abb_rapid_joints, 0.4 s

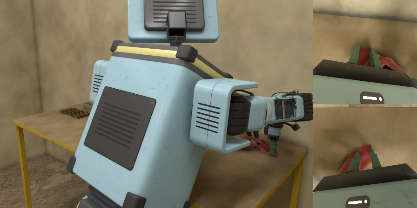R joints 112 13 -105 54 95 -75 -68, 637 -131 819, 0 -1 -100, -95 -33 0, 30. L joints 105 -2 -95 41 64 -58 -131, 723 14 822, 48 -3 -88, -6 -100 0, 30. Torso joints 407. Base. Camera -606 -666 1366, 67 70 -26, 73 -69 1
T_ROB_R: MoveAbsJ [112.2,13.4,-104.8,54.4,95.3,-74.8,-68.1], vmax, fine, tool0;
T_ROB_R: g_MoveTo 29.8;
T_ROB_L: MoveAbsJ [104.8,-2.5,-95.0,40.8,63.9,-57.6,-131.1], vmax, fine, tool0;
T_ROB_L: g_MoveTo 30.2;
Set_torso [407.1];
Set_base [0.0,0.0,0.0];

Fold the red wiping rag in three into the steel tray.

T_ROB_R: MoveAbsJ [111.1,13.0,-104.8,53.3,94.9,-74.2,-68.6], vmax, fine, tool0;
T_ROB_L: MoveAbsJ [104.0,-3.0,-95.0,39.4,63.6,-56.7,-131.5], vmax, fine, tool0;
Set_base [0.0,0.2,0.0];
